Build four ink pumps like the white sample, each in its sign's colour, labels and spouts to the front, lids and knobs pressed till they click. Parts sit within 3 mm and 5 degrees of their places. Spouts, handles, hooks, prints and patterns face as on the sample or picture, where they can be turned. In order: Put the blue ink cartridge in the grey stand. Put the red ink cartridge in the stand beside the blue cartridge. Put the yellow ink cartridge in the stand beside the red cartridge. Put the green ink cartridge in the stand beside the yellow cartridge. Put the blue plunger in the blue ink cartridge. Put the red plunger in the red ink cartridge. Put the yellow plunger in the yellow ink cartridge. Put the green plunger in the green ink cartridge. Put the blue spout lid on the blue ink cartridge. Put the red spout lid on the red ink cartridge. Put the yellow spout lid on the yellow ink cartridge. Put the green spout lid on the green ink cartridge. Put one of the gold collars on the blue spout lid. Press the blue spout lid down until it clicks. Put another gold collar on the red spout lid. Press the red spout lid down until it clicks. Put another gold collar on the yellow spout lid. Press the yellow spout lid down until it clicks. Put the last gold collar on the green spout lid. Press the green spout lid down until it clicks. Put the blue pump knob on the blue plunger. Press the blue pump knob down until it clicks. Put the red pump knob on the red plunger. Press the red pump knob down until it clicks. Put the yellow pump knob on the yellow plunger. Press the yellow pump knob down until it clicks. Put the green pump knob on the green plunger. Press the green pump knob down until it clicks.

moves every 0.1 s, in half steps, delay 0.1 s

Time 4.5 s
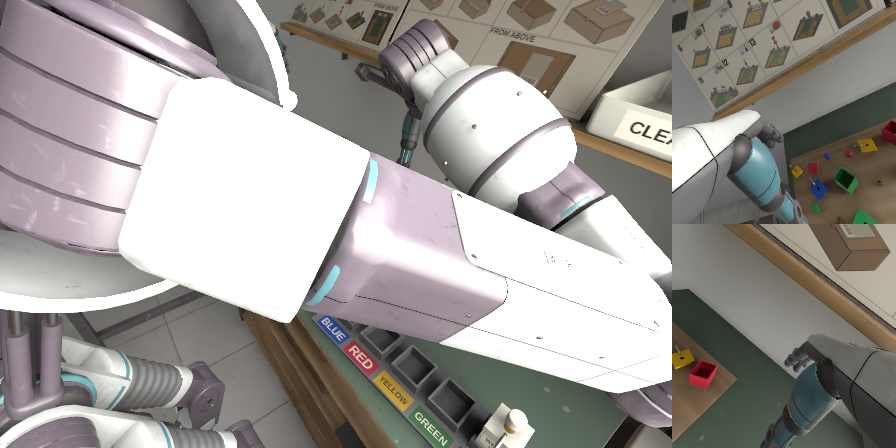C539 R549588414500600499571501570119t521486652i530630654m506630655e581568298 L455567497500600500430500429119t521514652i530370654m506370654e335567471

hold
B496502494
B485508479
B471516460
B461522446
B459524443
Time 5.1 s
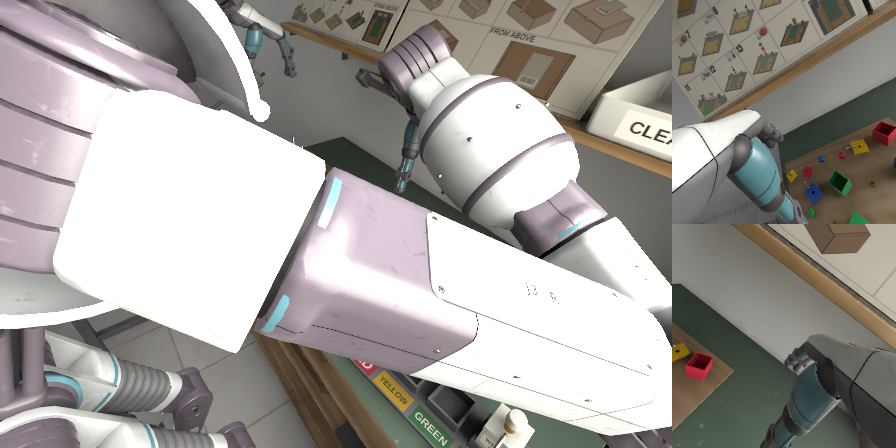C539 R547588400499600499577501564119t521486652i530630654m506630655e568568281 L461567491499600500423500436119t521514652i530370654m506370654e338567475

B464520451
B476513467
hold
hold
hold
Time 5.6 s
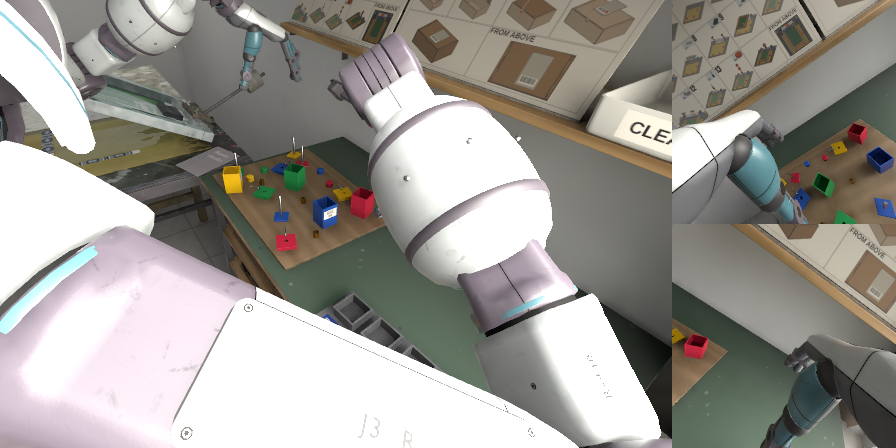C539 R540588384500600500583500556119t521486652i530630654m506630655e550568264 L463567483500600501417500444119t521514652i530370654m506370654e341567480

hold
hold
hold
hold
hold
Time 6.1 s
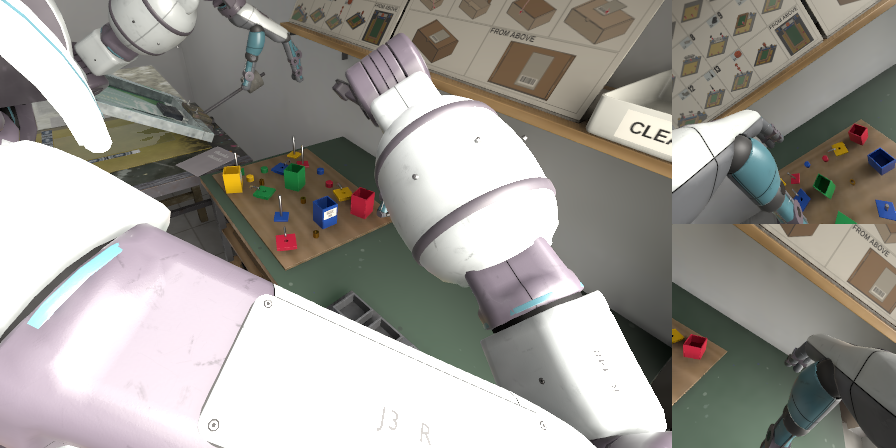C539 R541587384500600500583500556119t521486652i530630654m506630655e551568264 L464567483500600500417500444119t521514652i530370654m506370654e342567480

hold
hold
hold
Li499500500m500504500
Li497500500m500529496
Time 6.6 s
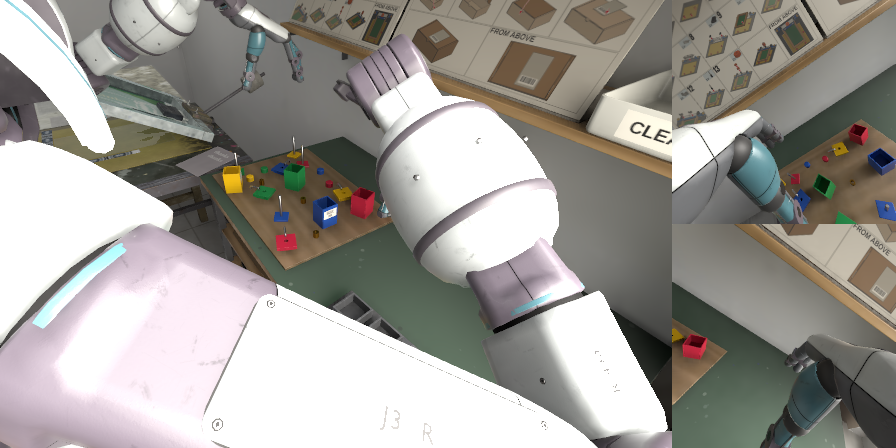C539 R541588384500600500583500556119t521486652i530630654m506630655e551568264 L464567483500600500417500444119t521514652i530370654m506370654e342567480

Li494500499m501562475
Li493500499m502564452
Lm502542448
Lm502517467
Lm501505488
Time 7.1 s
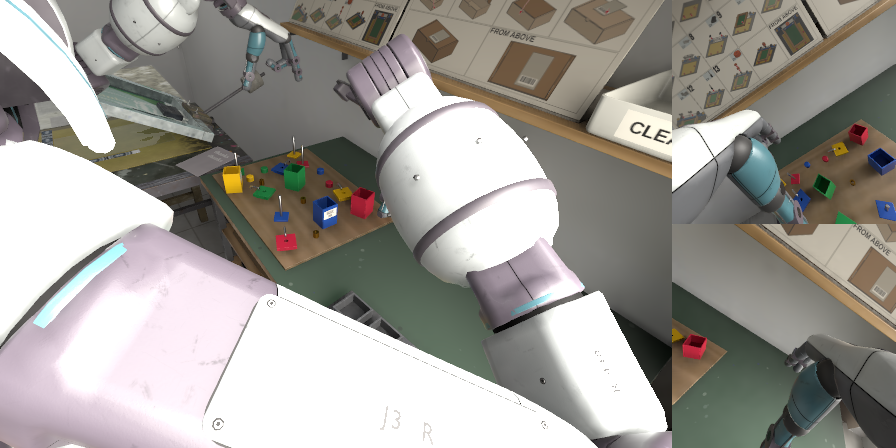C539 R541588384500600500583500556119t521486652i530630654m506630655e551568264 L464567483500600500417500444087t521514652i522371653m508443600e341567480

Lm500502493
hold
Lm500500496
L501500498
L503502497500502500500
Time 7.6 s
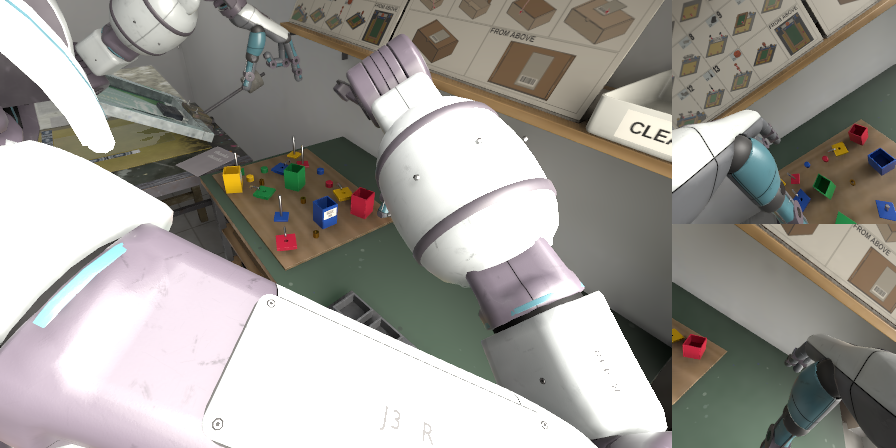C539 R541588384500600500583501556119t521486652i530630654m506630655e551568264 L464567483500600500417500444086t521514652i522371653m508445594e342567480

L509502493502504501500e502492505
L515504489502508501500e503484508
L521506485503510499500e502478510
L523508482504512500500e504478510
L526510480504514500500e505476513
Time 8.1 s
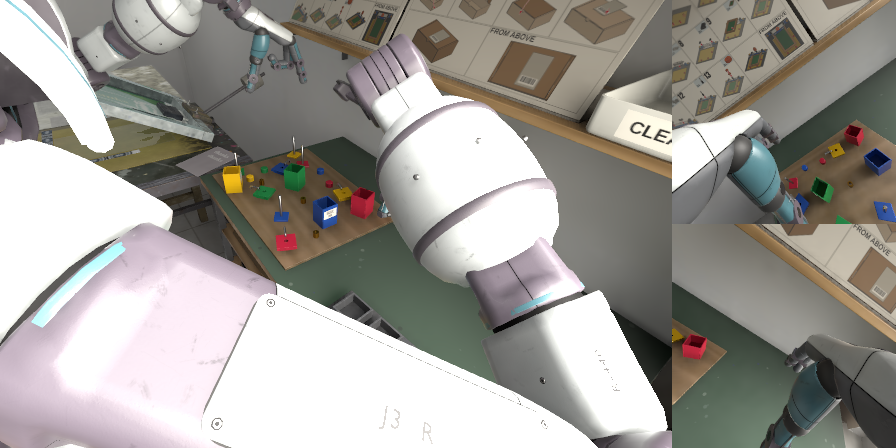C539 R541588384500600499583501556119t521486652i530630654m506630655e551568264 L468568480500600503414501449086t521514652i522371653m508445593e343564482

L527510477504514500500e507470514
L528516475504516502500e505466515
L527518472504518500500e501462513
L524524473504518500500e499460513
L521526472504518502500e496456514
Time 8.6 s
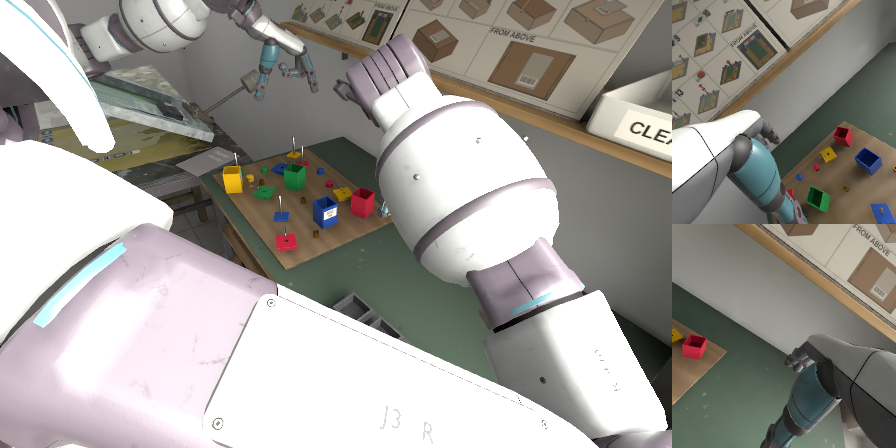C539 R541588384500600499583501556119t521486652i530630654m506630655e551569264 L475573474499600507408502462086t521514652i522371653m508445593e344555485

L515526474502518501500e493452510
L511532474502518501500e488450508
L506538476502518501500e484452506
L500536480501516503500e484450506
L494540482499514502500e481452503
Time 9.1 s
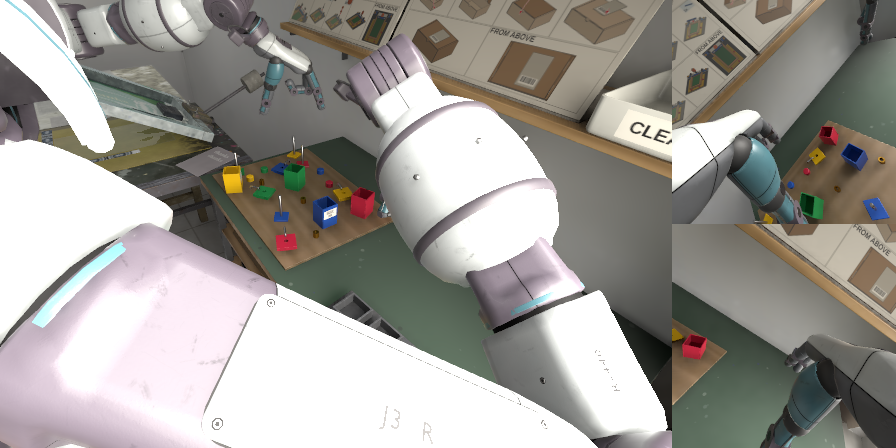C539 R541588384500600499583500556119t521486652i530630654m506630655e551568264 L477580469499599510403501475086t521514652i522371653m508445593e344546488

L488538486497514501500e477454499
L484542487497512501500e473458497
L481540490497510501500e476458496
L478540491496508500500e474462494
L474538494496508500500e469468491
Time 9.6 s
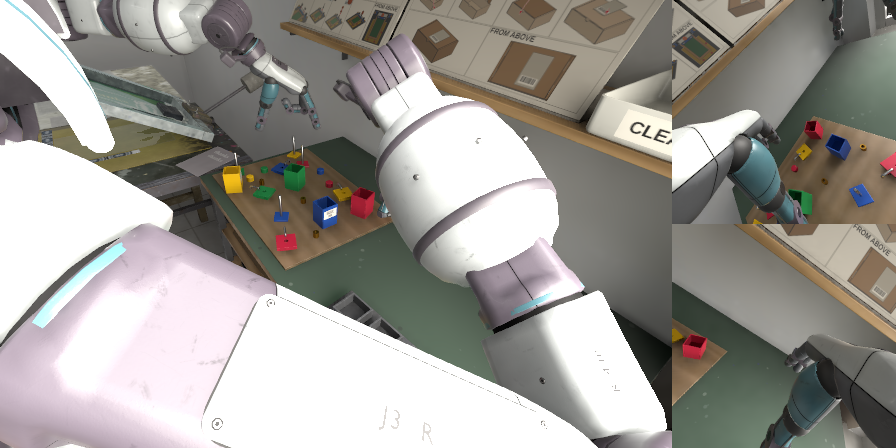C539 R541588384500600500583500556119t521486652i530630654m506630655e551568264 L474590465498600509401499486086t521514652i522371653m508445593e339535488

L473538493494506500500e470472489
L472534495494506500500e470474489
L472530495494504500500e474478489
L474528495494502500500e474484489
L476524494494502498500e479486489
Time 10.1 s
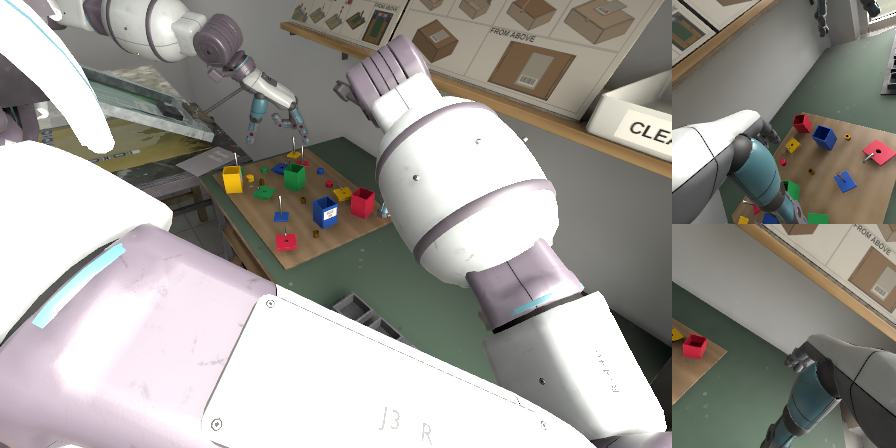C539 R541588384500600499583501556119t521486652i530630654m506630655e551568264 L467599463498600504400499490086t521514652i522371653m508445593e332528485

L478522495496502498500
L481520494496502498500
L484516496
L488512497496500498500
L493508497
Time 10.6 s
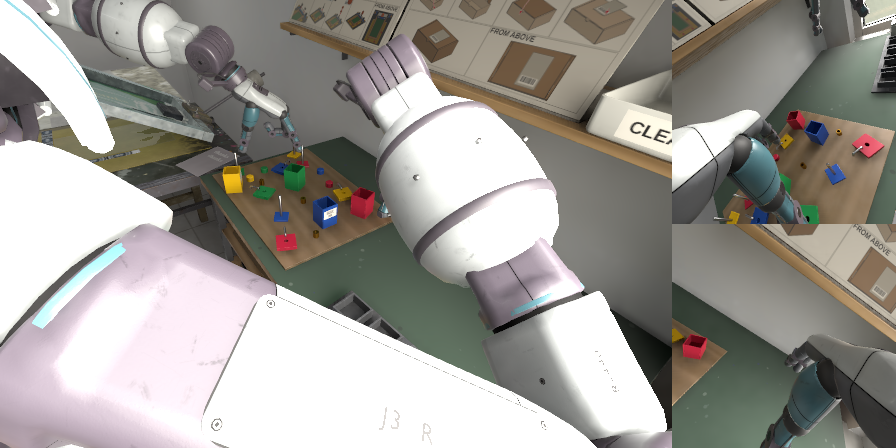C539 R541588384500600500583501556119t521486652i530630654m506630655e551568264 L462604462500600501400500492086t521514652i522371653m508445593e326526482

hold
hold
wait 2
R484498502501504507500
R467494506503510512500
R453492508503512519500
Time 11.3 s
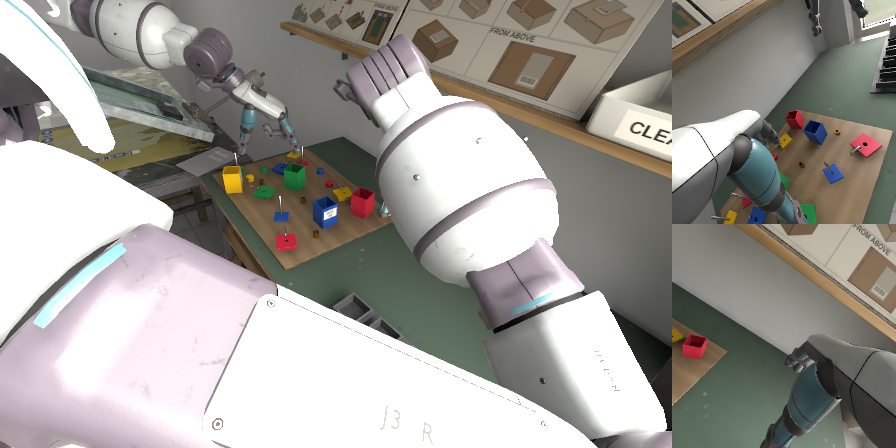C539 R539587384497600500584502554119t521486652i530630654m506630655e550570266 L462604462500600500400500492086t521514652i522371653m508445593e326526482

R447490508504514521500e501514533
R438490508504514526500e508492527
R431490508505514530500e516470518
R425488507505514535500e515466515
R422490506506514537500e513474510
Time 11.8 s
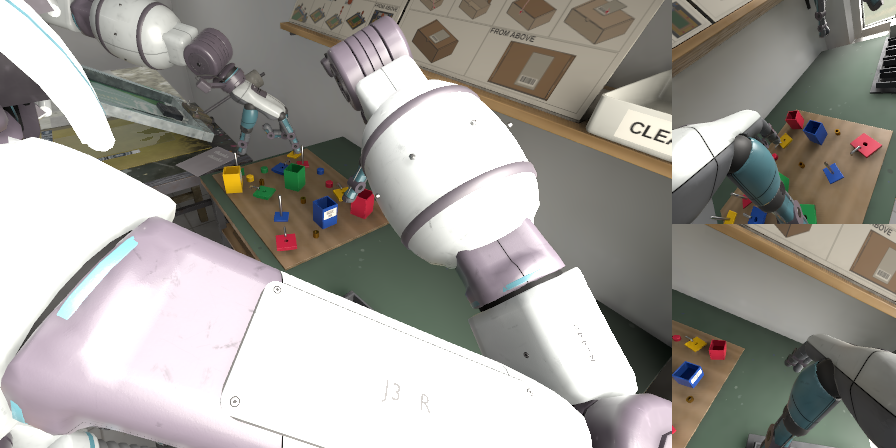C539 R525585387479598505588516545119t521486652i530630654m506630655e552569271 L462604462500600500400500492086t521514652i522371653m508445593e326526482

R416490508507512540500e507486505
R413492506507510544500e497508503
R410494503508508547500e486530496
R409500500509506550500e473560493
R409502499511502550500e464572483
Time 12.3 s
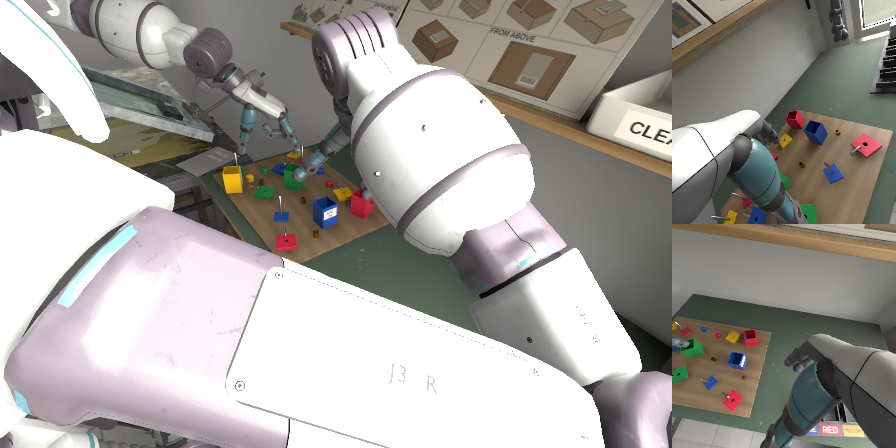C539 R502583389448584514582544538119t521486652i530630654m506630655e552568273 L462604462500600500400500492086t521514652i522371653m508445593e326526482

R406506495512500553500e456576471
R407510493516498555500e451572456
R407514489517496557500e442572441
R410520486519494558500
R414526483522494557500
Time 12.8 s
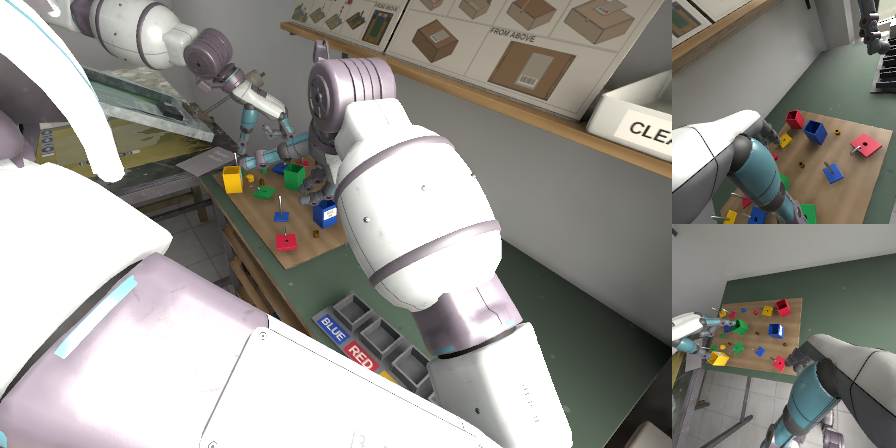C539 R475583387415547522552572546119t521486652i530630654m506630655e538589262 L462604462500600500400500492086t521514652i522371653m508445593e326526482

R418536478524494556500
R422540474525494554500
R431546469526498552500
R438552467525502550500
R448558463523506544500
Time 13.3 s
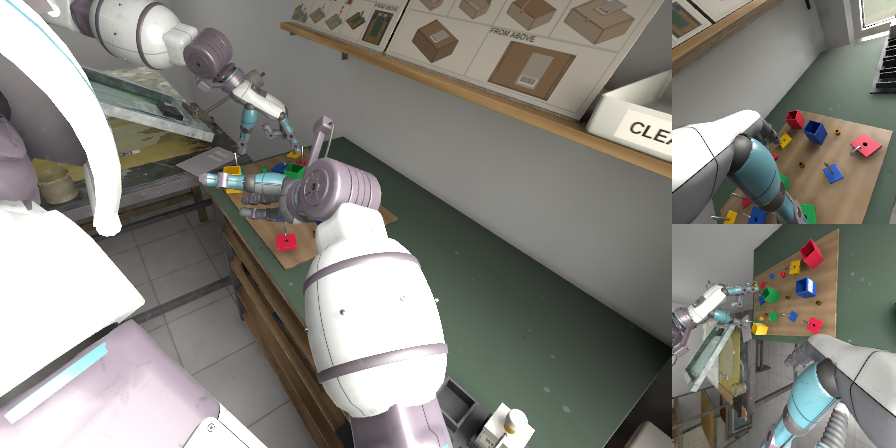C539 R455590381403499523514576563119t521486652i530630654m506630655e514604239 L462604462500600500400500492086t521514652i522371653m508445593e326526482

R455562462522510540500
R463568458519516536500
R469570456515520532500
R477570456511524526500
R486566457508526523500
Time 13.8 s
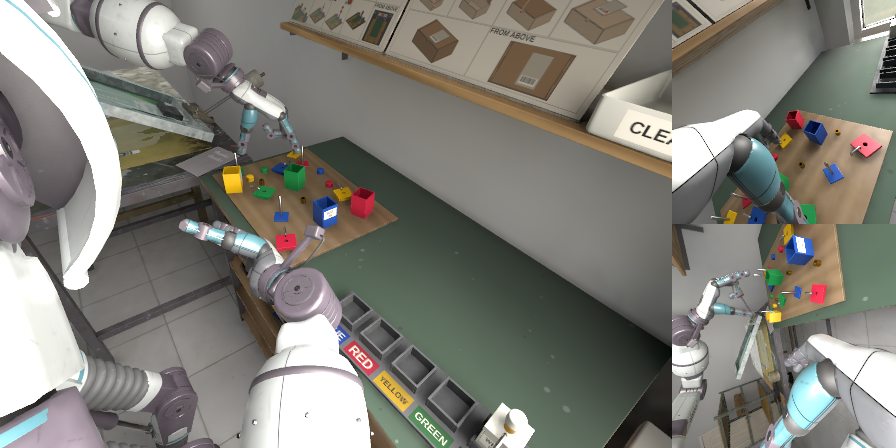C539 R446603373410468529500567574119t521486652i530630654m506630655e492608221 L462604462500600500400500492086t521514652i522371653m508445593e326526482

R492562462507528520500
R496556468504526517500
R496548472502524512500
R499540476501522509500
R500528480500516506500
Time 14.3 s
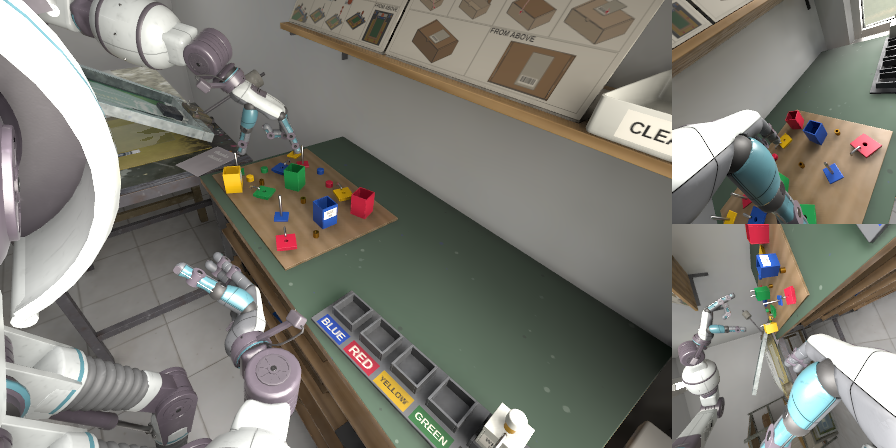C539 R445618363426452547508564576119t521486652i530630654m506630654e464605205 L462604462500600500400500492086t521514652i522371653m508445593e326526482

R499516491
R501504498499502502500
hold
hold
hold
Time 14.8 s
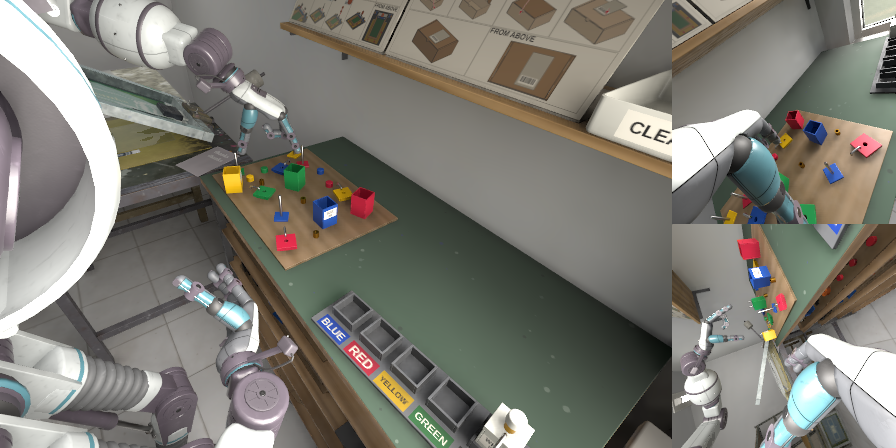C539 R445621362430451552511565576119t521486652i530630654m506630655e460604204 L462604462500600500400500492086t521514652i522371653m508445593e326526482

hold
hold
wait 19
L511502494499498502500t500497501i499510502
L525506487499494502500t500494501i499514502
L551512472500484500500t500491501i500515501e561524530
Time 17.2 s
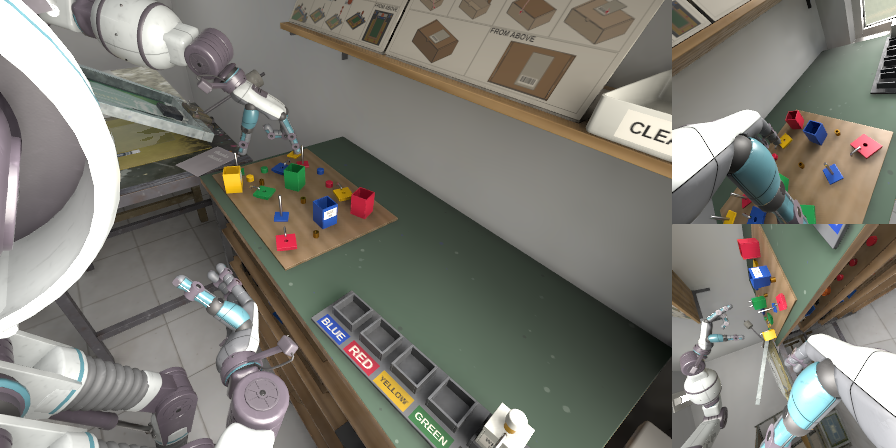C539 R445621362430451552511565576119t521486652i530630654m506630655e460604204 L463605461500600500400500491082t521513652i521376654m508445593e326526482

L574520459500474500500t500489500i500512500e596536541
L594526447500464500500t500489500i500510500
L604536440500456500500t500489500i500510500
L603540441502454501500t500489500i500511500
R500500500 L594544447502458501500t500489500i500505500e660576518
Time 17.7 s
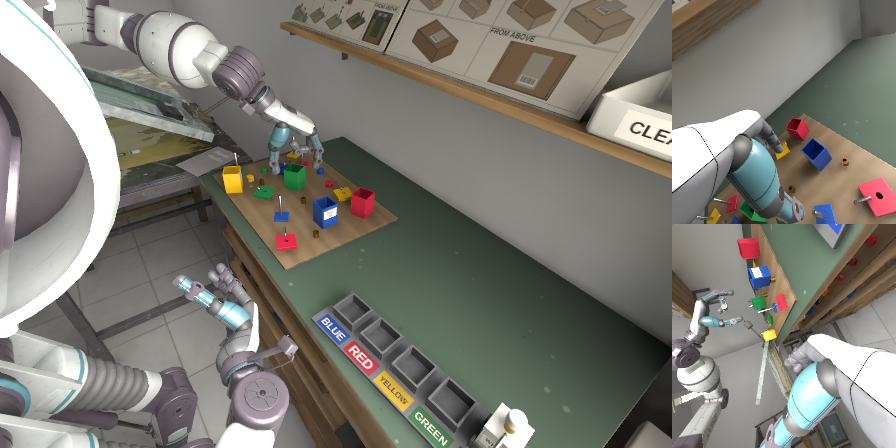C539 R445621362430451552510565576119t521486652i530630654m506630655e460604204 L486612448499600499408499460053t522494653i521397654m508445593e360541493

L574548458502466501500t500489500i500505500e630564505
L552552470503474499500t500498500i500503500e595552497
L527544483503484499500t501487500i502517499m500500497
L510532491503492499500t500499500i500501500m500500499
L502518496t500497500
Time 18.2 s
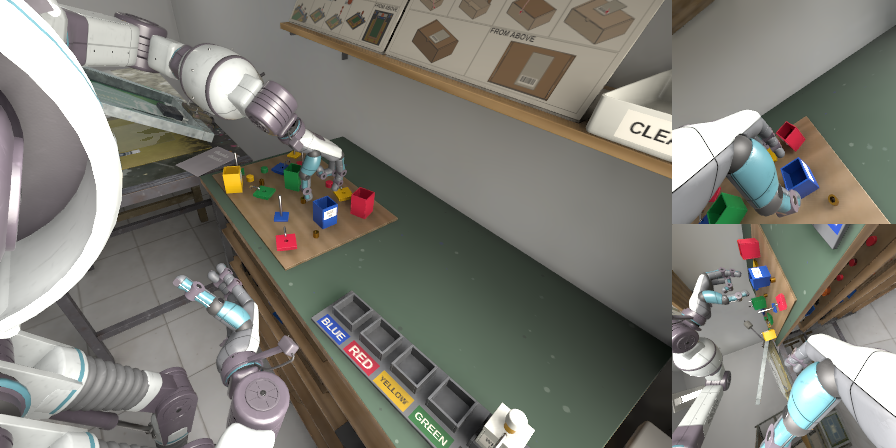C539 R445621362430451552510565576119t521486652i530630654m506630655e460604204 L498623442500600500418499442033t522481653i522410654m508445591e382553493

Lt499501500
L501500503500500500500m500500501
hold
hold
hold
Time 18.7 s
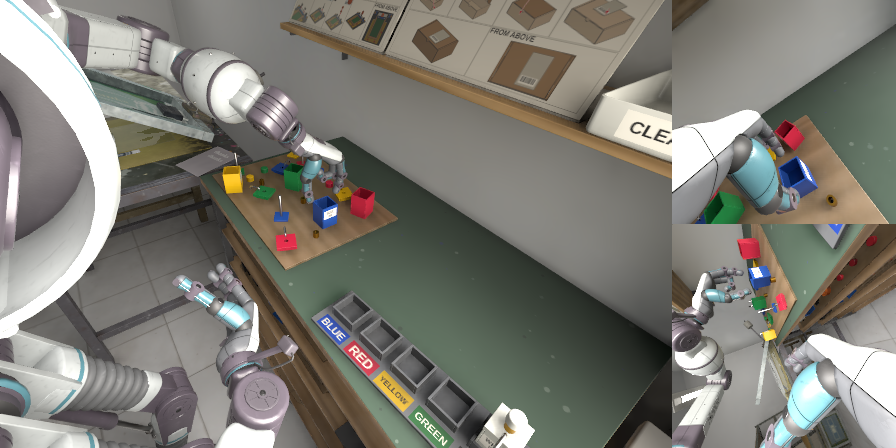C539 R445621362430451552510565576119t521486652i530630654m506630655e460604204 L498624442499600500418499442038t521482653i521403654m508445593e382553493

L501506503
L503512503
L505524504500498500500
L503532503
L500536500
L500530500
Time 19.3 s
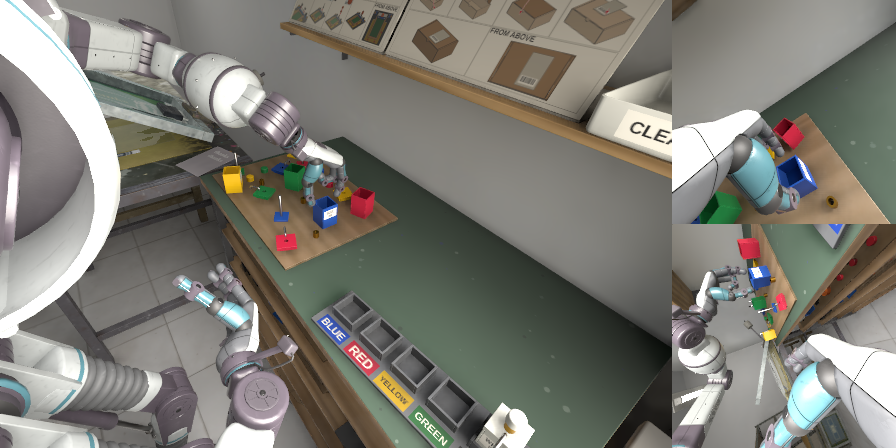C539 R445621362430451552510565576119t521486652i530630654m506630654e460604204 L498628442499600500419499441038t521482653i521403654m508445593e382556492

L500520500501500498500
L500514500
hold
hold
hold
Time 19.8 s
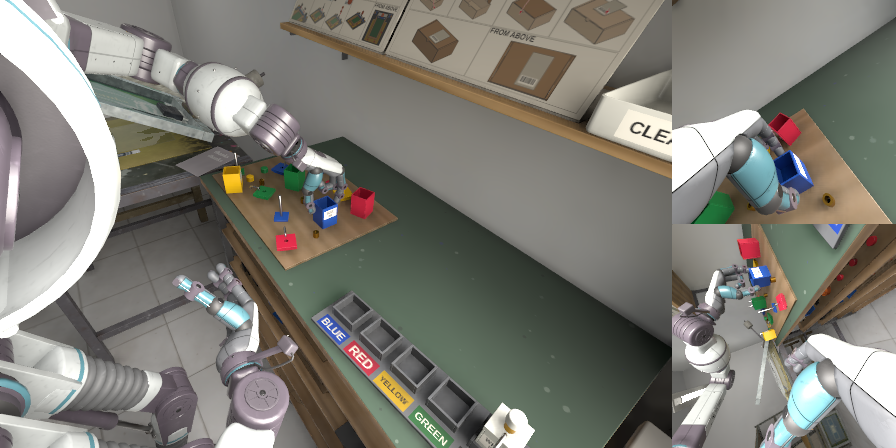C539 R445621362430451552510565576119t521486652i530630654m506630654e460604204 L498633442500600500419500441038t521482653i521403654m508445593e382558491

Lt500498500i500501500
Lt500494500i500505500
hold
Li500505500
Lt500496500i500505500
hold
Lt500496500i500505500
